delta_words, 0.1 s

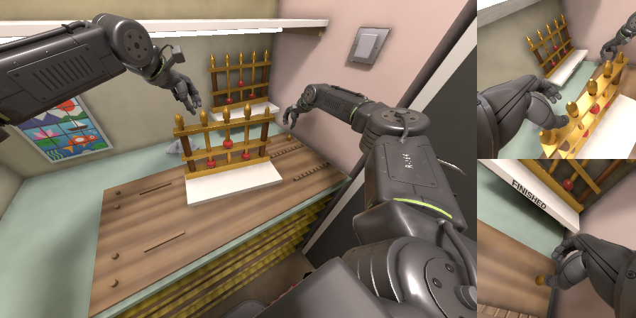R 239 385 671, -2 100 -1, -28 0 96, 34, tips 12 16 104, 20 62 105, 6 62 105, -9 33 55, -19 34 49. L -124 193 435, 32 95 0, -4 2 -100, 32, tips 13 -17 104, 19 -61 106, 5 -62 105, -8 -34 55, -18 -33 50. Base. Camera 490, 0 67 74, 100 0 0

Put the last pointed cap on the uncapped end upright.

R right 19 down 32 away 5 cw 3 tipright 1 open 1t500501500r500500500l500500500 L right 0 close 1t500500500i500500500m500500500r500500500l500500500 B500500500
